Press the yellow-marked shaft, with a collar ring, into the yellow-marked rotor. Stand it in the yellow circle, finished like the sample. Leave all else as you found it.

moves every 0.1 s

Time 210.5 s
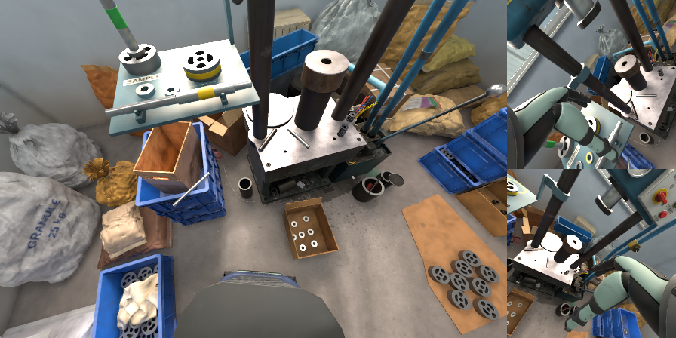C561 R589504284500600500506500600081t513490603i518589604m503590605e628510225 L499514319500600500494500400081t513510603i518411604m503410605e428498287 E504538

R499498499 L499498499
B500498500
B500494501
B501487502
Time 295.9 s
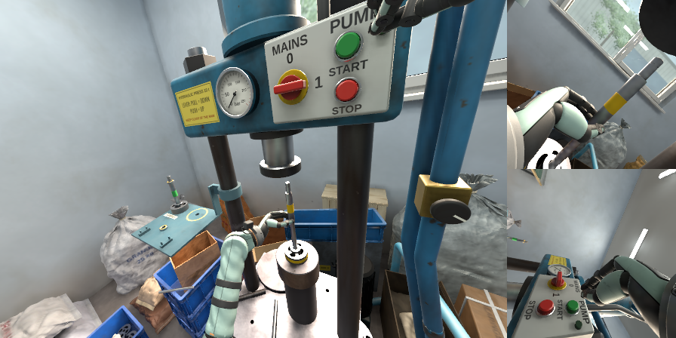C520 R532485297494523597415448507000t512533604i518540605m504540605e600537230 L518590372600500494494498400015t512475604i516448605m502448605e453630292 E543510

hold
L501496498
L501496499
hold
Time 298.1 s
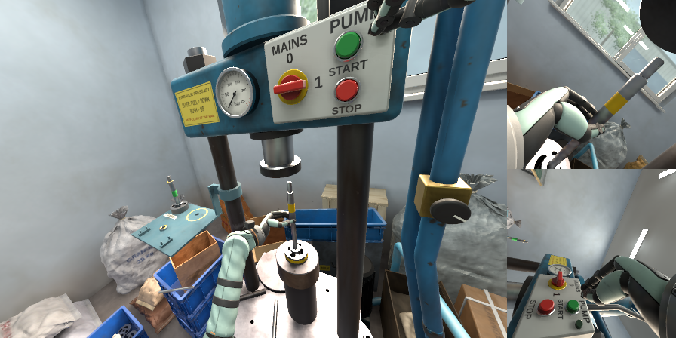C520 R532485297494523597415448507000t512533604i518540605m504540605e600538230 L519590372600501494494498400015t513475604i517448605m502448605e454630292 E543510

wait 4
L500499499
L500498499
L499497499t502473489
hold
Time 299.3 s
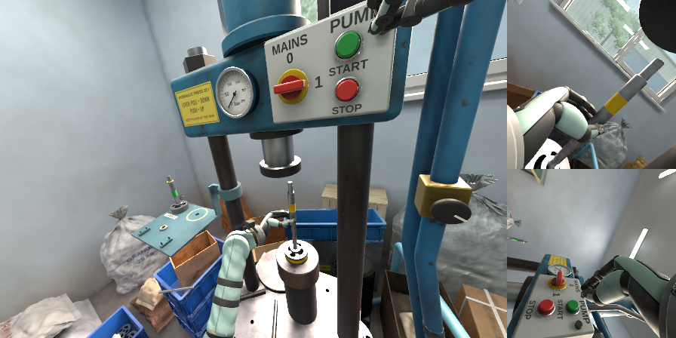C520 R532485297494523597415448507000t512533604i518540605m504540605e600537230 L519590372600501494494498400015t512475604i516448605m502448605e454630292 E543510

L498495497
L499497498
Ri501502500
L500499498
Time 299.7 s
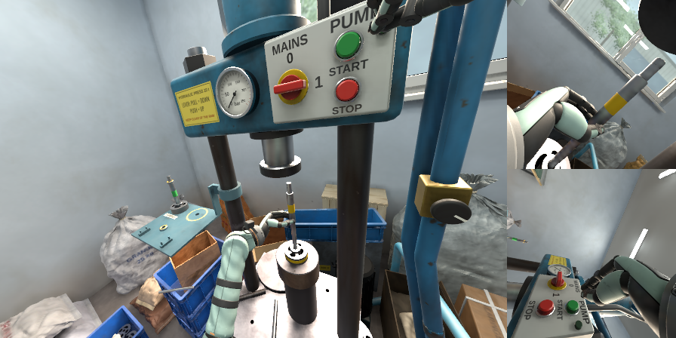C520 R532485296494523597415448507000t512533604i518540605m504540605e600537230 L519590372600501494494498400015t512475604i516448605m502447605e453630292 E543510

L500500498
L500501498
Rt500503499 L500500499
hold
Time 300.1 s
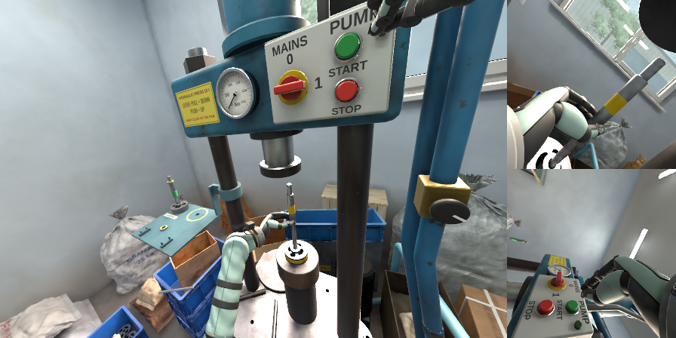C520 R532485297494523597415448507000t512533604i518540605m504540605e600537230 L519591372600501494494498400015t512475604i516448605m502447605e453630292 E543510

L499495501
L499495499
L500497497500500500500
L500498497
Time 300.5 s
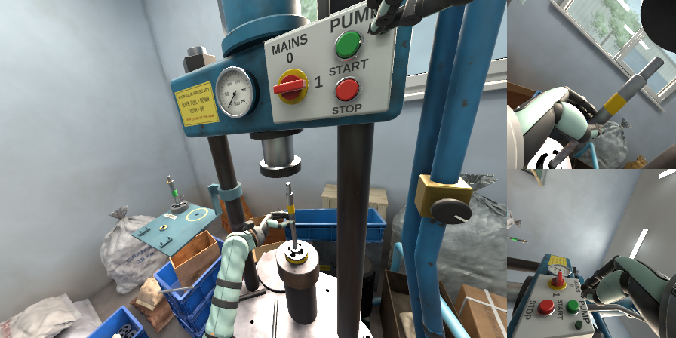C520 R532485296494523597415448507000t511533604i518540605m504541605e600537230 L519591372600501494494498400015t512475604i516448605m502447605e453630292 E543510

L500499498499500500500
Ri500501500 L500500499
L500500499
L500499498
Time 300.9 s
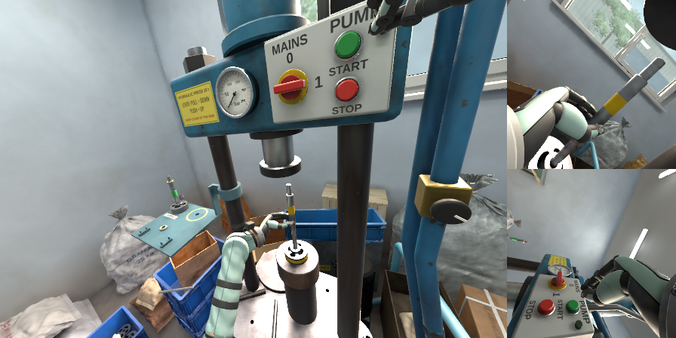C520 R532485296494523597415448507000t511533604i518540605m504541605e600537230 L519592372600501494494497400015t512475604i516448605m502447605e453630291 E543510

L500499498499500500500
L500499498
L500500498
L500500498
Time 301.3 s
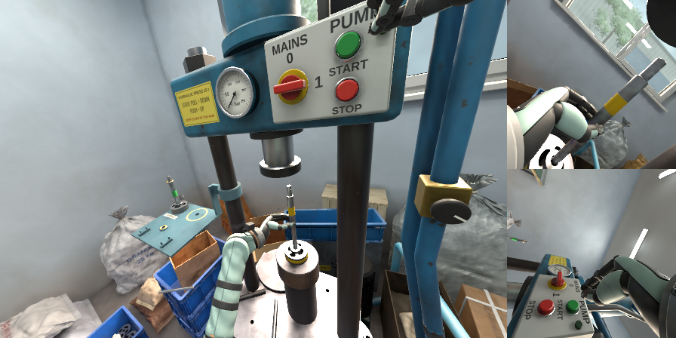C520 R532485296494523597415448507000t511533604i518539605m504540605e600537230 L519593372600501494494496400015t512475604i516448605m502447605e453631291 E543510

L499499498
Rt501504499 L499499498
L500499499
L500499499
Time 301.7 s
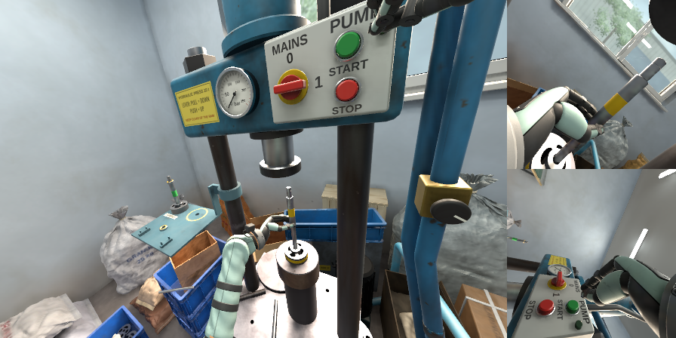C520 R532485296494523597415448507000t511533604i518539605m504541605e600537230 L519594372600501494494496400015t512475604i516448605m502447605e453631290 E543510

L500499498
L500500498
L500500498
L500500498
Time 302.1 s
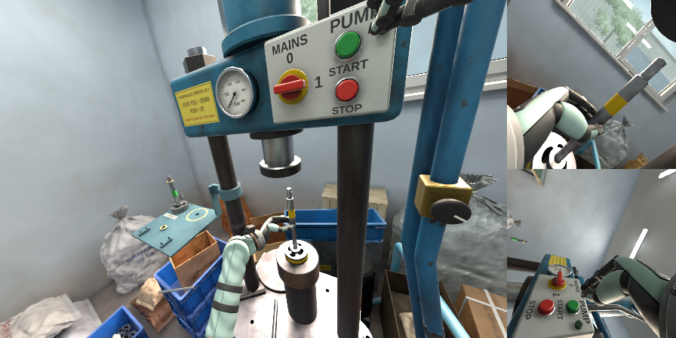C520 R532485296494523597415448507000t511533604i518539605m504541605e600537230 L519595372600501494494496400015t512475604i516448605m502447605e453631290 E543510

L500500498499500500500
L500500499
L500501499m501511495
hold
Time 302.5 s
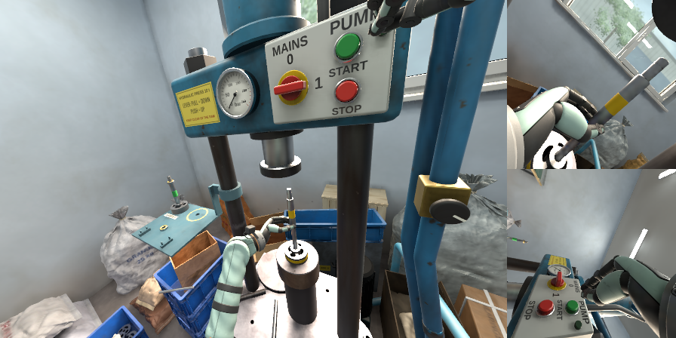C520 R532485297494523597415448507000t511533604i518539605m504541605e601538230 L519595372600500494494495400015t512476604i517448605m502447605e453631290 E543510

hold
L500499500
hold
L500498499500500500500
hold
